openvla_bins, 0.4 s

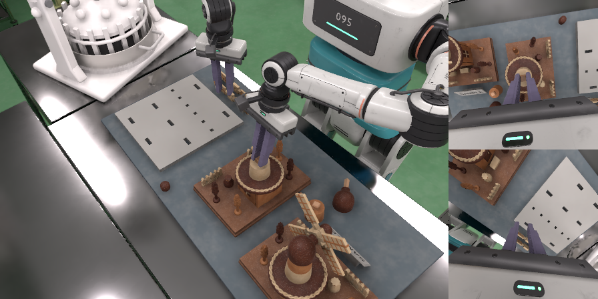R 1 -176 1212, 7 64 76, -92 -26 30, 23. L 89 21 1048, -11 73 68, -60 -59 54, 16. Base. Camera 997, -6 -64 -77

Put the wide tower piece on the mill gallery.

128 128 128 128 128 128 46 128 129 129 128 128 128 62 128 128 128
